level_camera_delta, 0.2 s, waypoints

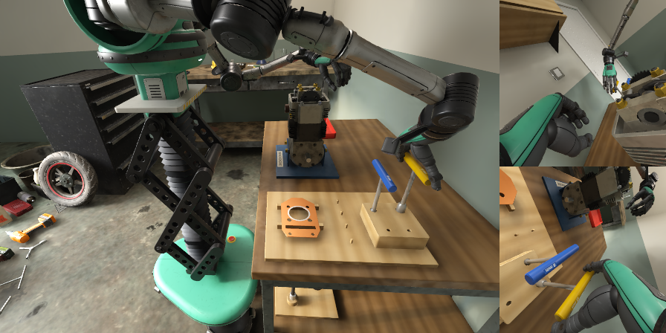R 376 298 459, 50 86 0, -12 7 99, 96, tips 35 -11 121, 24 110 123, 2 115 126, -15 130 111, -33 115 94. L 302 201 878, 27 81 -52, -35 59 73, 16, tips 15 -31 124, 21 -62 125, 4 -62 125, -12 -63 122, -28 -65 109. Base. Camera 1242, -3 51 86, 100 6 0

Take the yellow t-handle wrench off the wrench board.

R500516500500500500498t498509502i498497501m503491502r500500501l499500500 L500500500500500500501t500500500i500500500m500500500r500500500l500500500 B500501500
